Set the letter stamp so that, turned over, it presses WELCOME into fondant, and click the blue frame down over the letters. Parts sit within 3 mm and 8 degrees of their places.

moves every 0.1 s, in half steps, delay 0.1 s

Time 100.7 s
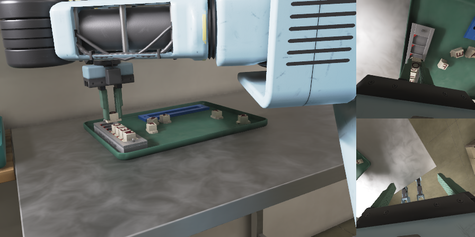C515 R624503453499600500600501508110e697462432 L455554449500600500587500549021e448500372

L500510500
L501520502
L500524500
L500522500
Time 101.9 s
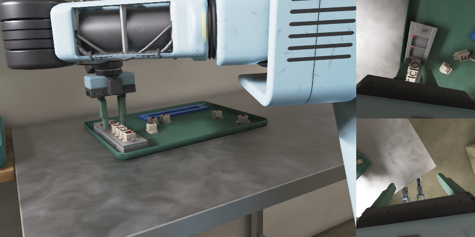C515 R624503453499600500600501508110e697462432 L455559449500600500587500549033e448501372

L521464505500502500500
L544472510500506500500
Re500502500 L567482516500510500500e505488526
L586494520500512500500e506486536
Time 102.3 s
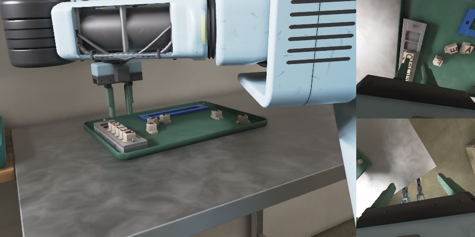C515 R624503453499600500600501508110e697462432 L462552450500600500588500547033e448500373

L595498521500512500500e510488545
L599502522500512500500
L599502522500514500500
L599500522500514500500
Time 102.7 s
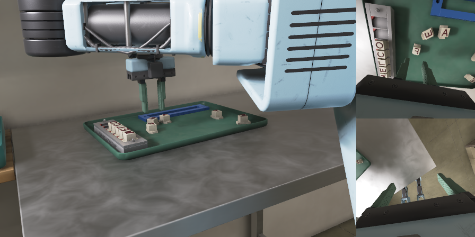C515 R624503453499600500600501508110e697462432 L482552455499600500592500538033e451498383

L602500523499514498500e523486564
L602500523499514498500
L599498522500512500500
L599500522500512500500
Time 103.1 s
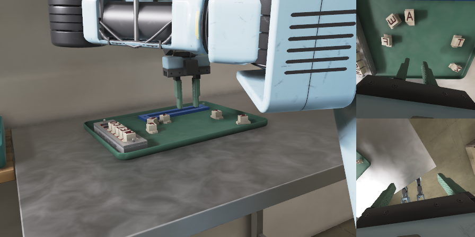C515 R624503453499600500600501508110e697463432 L504552460500600500596500528033e456495397

L600500524500514500500e547486572
L600500524502514499500
L595506521502512499500
L585514518499512498500
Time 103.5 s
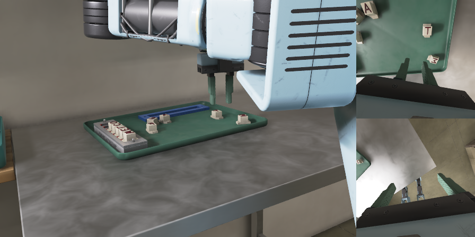C515 R624503453499600500600501508110e697462432 L526552465499600500598500519033e466493412

L565518515499510498500
L545518512500506500500
L523512505
hold
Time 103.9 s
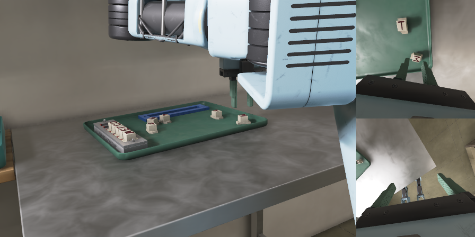C515 R624503453499600500600501508110e697462432 L539556467500600500599501513033e475494423

hold
hold
L500500500
L500508500e500498500
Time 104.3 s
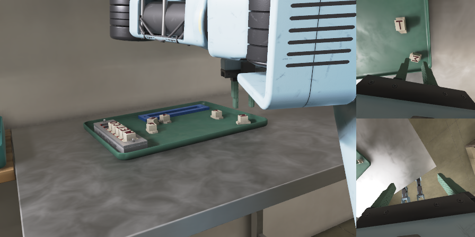C515 R624503453499600500600501508110e697462432 L539556467500600500599500513033e476495423

L498522501e500500500
L498532501
L500536500
L500532500
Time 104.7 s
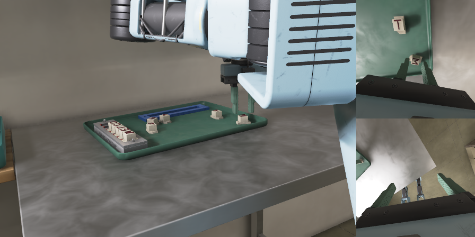C515 R624503453499600500600501508110e697462432 L539561467500600500599500513033e476495423

L500522500
L500512500
hold
hold
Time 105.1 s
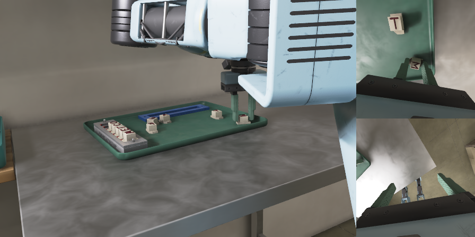C515 R624503453499600500600501508110e697462432 L539565467500600500599500513033e476498424

L500500500500500500467
hold
hold
hold
L500498500
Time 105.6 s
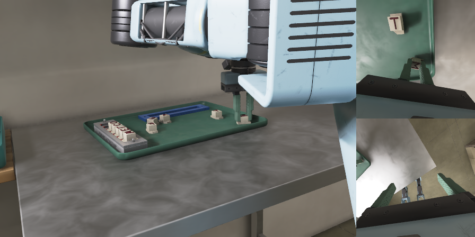C515 R624503453499600500600501508110e697462432 L539565467500600500599500513021e476498424

L500486500
L500468500
L500450500500498500500
L496438499500494500500
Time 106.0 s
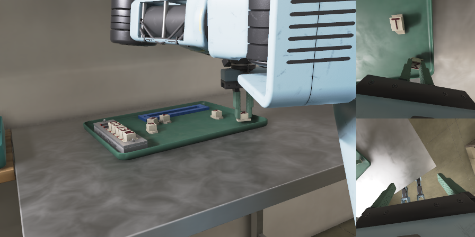C515 R624503453499600500600501508110e697462432 L539562467500600500599500513021e476497423

L477448495500492500500
L455466493500490500500
L430484489500488500500e456492454
L411494487500488500500e450496443
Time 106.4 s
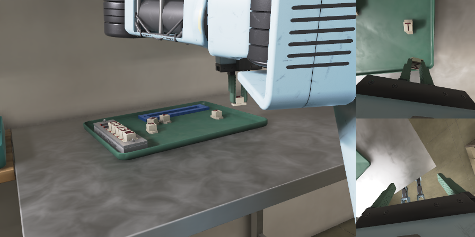C515 R624503453499600500600501508110e697462432 L534551467500600500598500518021e472493420

L401500484500488500500e447504436
L397502484500490500500e451510433
L397500484500490500500e454510431
L397500484500488500500
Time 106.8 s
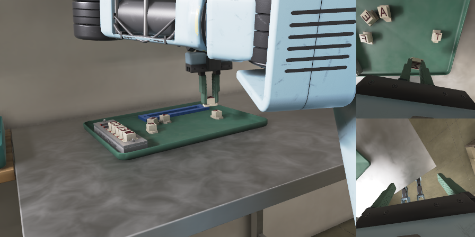C515 R624503453499600500600501508110e697463432 L513550464500600500596500527021e461493406

L397500484498488501500
L395500484498488501500
L395500484501488502500
L395500484501488502500
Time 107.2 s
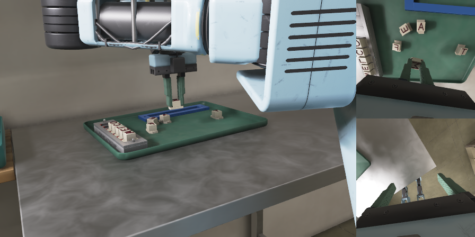C515 R624503453499600500600501508110e697462432 L491550460500600500594500535021e454496392

L397500486500488500500
L397502486500488500500
L404502486500488500500e490502465
L412502487500490500500e492500473
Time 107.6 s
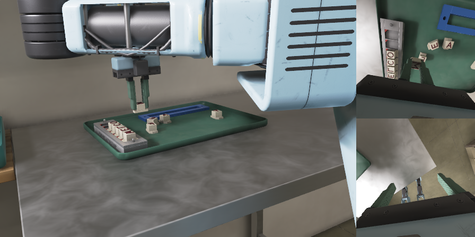C515 R624503453499600500600501508110e697462432 L468550457500600500590500544021e450499382

L431504491501492502500e496500482
L451508494
L475512496
L493516498500498500500
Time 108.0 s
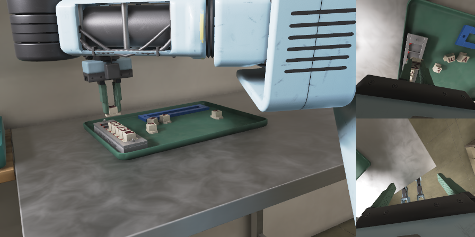C515 R624503453499600500600501508110e697462432 L452551455500600500587500549021e449499377

hold
hold
hold
hold
L502510499
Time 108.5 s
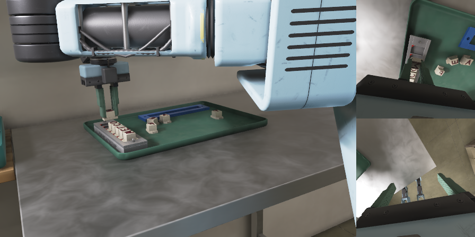C515 R624503453499600500600501508110e697462432 L451553454500600500587500550021e449499377

L502522499
L500526500
L500524500
L501518502
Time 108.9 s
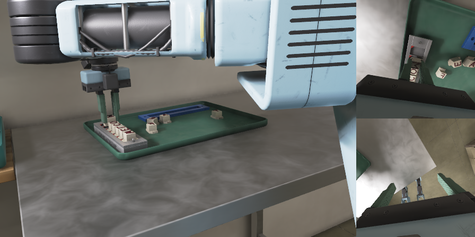C515 R624503453499600500600501508110e697462432 L452558454500600500587500550021e449500377

L503512501500500500512
L503508501
hold
hold
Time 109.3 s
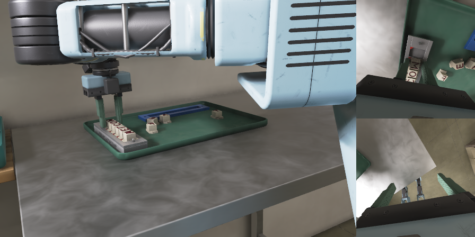C515 R624503453499600500600501508110e697462432 L452560455500600500587500550033e449500377

L500496500
L500480500
L503464501
L517462511500490500500
L535472526500478500500
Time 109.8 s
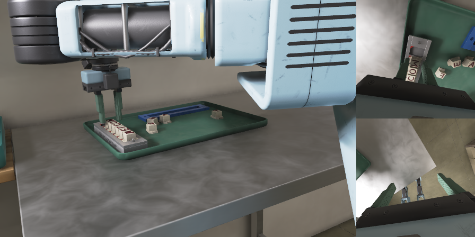C515 R624503453499600500600501508110e697462432 L452556455500600501587500550033e449500377

L556484544500464500500
L572496553500454500500e517486560
L580506557500450500500e522486568
L575510556500450500500e525492565
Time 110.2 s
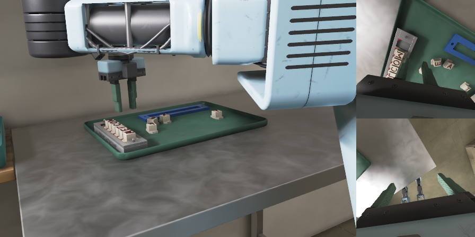C515 R624503453499600500600501508110e697462432 L463552463500600500572500569033e452498386

L558518543500460500500e521496554
L540518528500474500500e517498536
L519512512499488498500
hold
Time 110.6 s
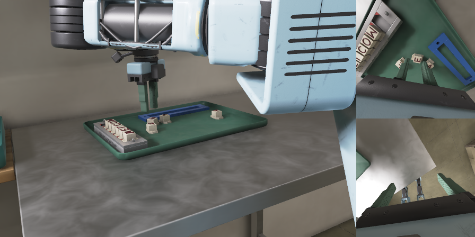C515 R624503453499600500600501508110e697463432 L476555472499600500549501587033e456497398

L500502500
hold
L500502500
L498516501
L498528501501498502500
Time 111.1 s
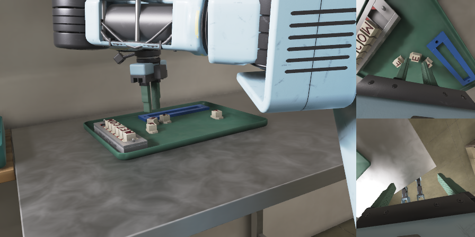C515 R624503453499600500600501508110e697463432 L477556473500600500548500588033e457497398

L498536501
L500534500
L498526501
L498516501
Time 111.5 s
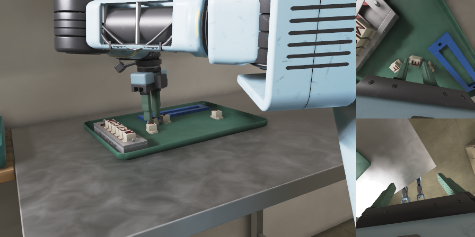C515 R624503453499600500600501508110e697463432 L477563473499600500547500588033e457499399

L500508500
hold
hold
L500500500499500498467
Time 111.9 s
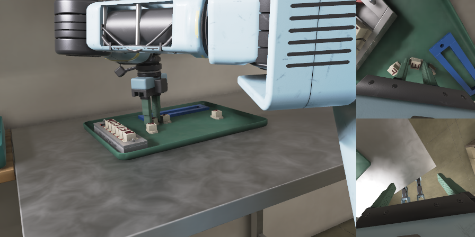C515 R624503453499600500600501508110e697463432 L477565473499600500547500588033e457500399

hold
L500500500500500500500
hold
L500496500
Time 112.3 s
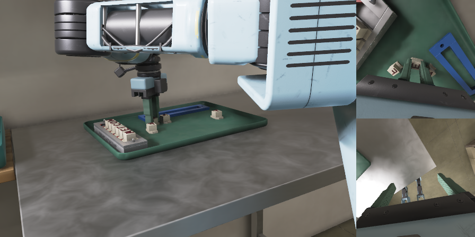C515 R624503453499600500600501508110e697463432 L477565473500600500547500588021e457500399

L500484500
L500470500
L500452500500508500500
L497438497500518500500
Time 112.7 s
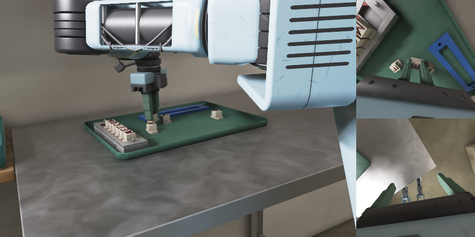C515 R624503453499600500600501508110e697463432 L477561473500600500548500588021e457499399

L481446490500526500500
L462466482500534500500
L437484472500538500500e483492464
L417496464500538500500
